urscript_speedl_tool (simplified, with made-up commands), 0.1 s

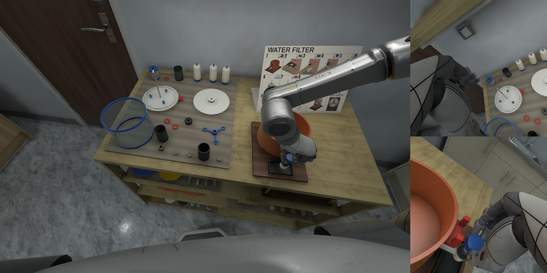R 295 544 282, 2 100 1, 98 -2 -22, 22, tips 15 31 134, 25 70 135, 7 68 135, -11 47 60. L -184 116 425, 0 100 0, 10 0 -100, 104, tips 9 10 133, 25 -112 135, 6 -113 135, -11 -113 131. Base. Head -6 55. Camera 670, 0 83 56, 100 0 0

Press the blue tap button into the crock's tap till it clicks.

right: speedl(in_tool([0.004, 0.004, 0.023, 0.00, 0.00, 0.00]), a=5)
right: rq_move(238)
right: set_thumb([0.000, 0.000, 0.000])
right: set_index([0.000, 0.000, 0.000])
right: set_middle([0.000, 0.000, 0.000])
right: set_ring([0.000, 0.000, 0.000])
left: speedl(in_tool([0.000, 0.000, 0.000, 0.00, 0.00, 0.00]), a=5)
left: rq_move(0)
left: set_thumb([0.000, 0.000, 0.000])
left: set_index([0.000, 0.000, 0.000])
left: set_middle([0.000, 0.000, 0.000])
left: set_ring([0.000, 0.000, 0.000])
set_base([0.000, 0.000, 0.00])
set_head([0.00, 0.00])
